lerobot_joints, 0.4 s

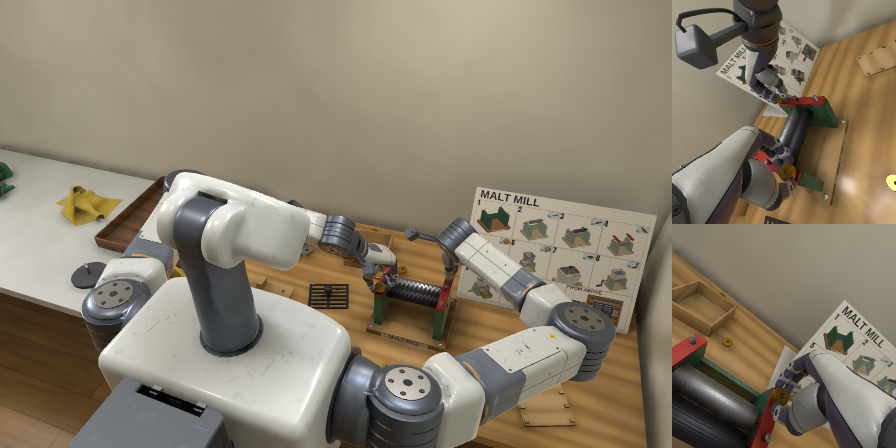R joints 75 41 -86 91 49 -61 57, 655 -187 874, 0 0 -100, 100 3 0, 17, tips 15 30 124, 23 63 125, 6 62 125, -10 43 56, -22 42 51. L joints 87 22 -104 99 56 -49 53, 550 -40 874, 0 0 -100, -78 63 0, 17, tips 14 -31 124, 24 -63 125, 6 -64 125, -10 -43 56, -22 -42 51. Torso joints 670. Base. Camera -289 -301 1780, 71 31 -63, 38 -92 -3
{"right_j1.pos": 75.4, "right_j2.pos": 41.3, "right_j3.pos": -86.0, "right_j4.pos": 90.7, "right_j5.pos": 48.6, "right_j6.pos": -61.4, "right_j7.pos": 57.0, "right_grip.pos": 18, "right_thumb_x.pos": 14.5, "right_thumb_y.pos": 30.2, "right_thumb_z.pos": 123.5, "right_index_x.pos": 23.3, "right_index_y.pos": 62.9, "right_index_z.pos": 124.8, "right_middle_x.pos": 5.9, "right_middle_y.pos": 62.4, "right_middle_z.pos": 125.3, "right_ring_x.pos": -9.8, "right_ring_y.pos": 42.6, "right_ring_z.pos": 55.7, "right_little_x.pos": -22.1, "right_little_y.pos": 41.8, "right_little_z.pos": 50.8, "left_j1.pos": 87.4, "left_j2.pos": 22.0, "left_j3.pos": -104.0, "left_j4.pos": 98.7, "left_j5.pos": 55.5, "left_j6.pos": -49.4, "left_j7.pos": 53.1, "left_grip.pos": 18, "left_thumb_x.pos": 14.1, "left_thumb_y.pos": -30.9, "left_thumb_z.pos": 123.7, "left_index_x.pos": 24.1, "left_index_y.pos": -62.9, "left_index_z.pos": 125.2, "left_middle_x.pos": 6.2, "left_middle_y.pos": -63.5, "left_middle_z.pos": 124.8, "left_ring_x.pos": -10.0, "left_ring_y.pos": -42.8, "left_ring_z.pos": 56.0, "left_little_x.pos": -21.8, "left_little_y.pos": -41.8, "left_little_z.pos": 50.8, "t1.pos": 670.3, "forward.pos": 0.0, "left.pos": 0.0, "turn_left.pos": 0.0}

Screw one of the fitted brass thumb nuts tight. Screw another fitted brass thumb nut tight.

{"right_j1.pos": 74.0, "right_j2.pos": 33.1, "right_j3.pos": -83.4, "right_j4.pos": 87.5, "right_j5.pos": 39.9, "right_j6.pos": -84.5, "right_j7.pos": 87.7, "right_grip.pos": 3, "right_thumb_x.pos": 15.7, "right_thumb_y.pos": 47.4, "right_thumb_z.pos": 118.1, "right_index_x.pos": 21.9, "right_index_y.pos": 54.2, "right_index_z.pos": 122.0, "right_middle_x.pos": 5.6, "right_middle_y.pos": 53.1, "right_middle_z.pos": 121.4, "right_ring_x.pos": -10.0, "right_ring_y.pos": 42.5, "right_ring_z.pos": 55.8, "right_little_x.pos": -21.6, "right_little_y.pos": 41.6, "right_little_z.pos": 50.9, "left_j1.pos": 87.2, "left_j2.pos": 23.2, "left_j3.pos": -103.4, "left_j4.pos": 89.5, "left_j5.pos": 90.8, "left_j6.pos": -38.5, "left_j7.pos": -5.9, "left_grip.pos": 3, "left_thumb_x.pos": 16.2, "left_thumb_y.pos": -48.1, "left_thumb_z.pos": 118.2, "left_index_x.pos": 22.3, "left_index_y.pos": -53.6, "left_index_z.pos": 122.1, "left_middle_x.pos": 6.0, "left_middle_y.pos": -55.9, "left_middle_z.pos": 121.7, "left_ring_x.pos": -10.1, "left_ring_y.pos": -43.0, "left_ring_z.pos": 55.8, "left_little_x.pos": -21.4, "left_little_y.pos": -41.6, "left_little_z.pos": 51.0, "t1.pos": 670.3, "forward.pos": -0.1, "left.pos": 0.1, "turn_left.pos": 0.0}
